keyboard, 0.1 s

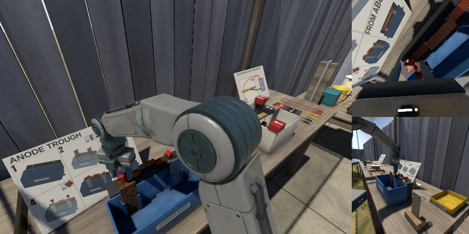R -194 493 390, 0 100 -1, 99 -1 -16, 50. Base. Camera 657, 0 53 85, 100 0 0

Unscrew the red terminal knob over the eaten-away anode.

> e12
